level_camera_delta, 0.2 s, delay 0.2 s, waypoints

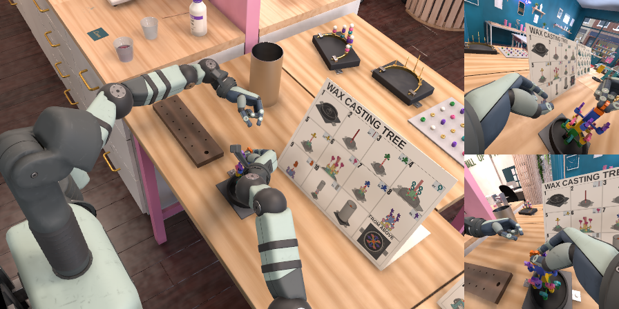R 63 918 791, -43 51 75, 89 7 45, 0, tips 14 30 104, 14 41 105, 5 38 53, -9 36 47. L 73 936 915, 19 39 -90, -97 -5 -23, 4, tips 13 -27 104, 13 -51 105, 6 -36 62, -9 -34 55. Base. Camera 1093, 1 76 65, 100 -1 0

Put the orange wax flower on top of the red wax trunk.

R500508500499500500500t503527487i505475486m500500500r500500500 L500501501502499501499t500501499i499502500m500500500r500500500 B500500500
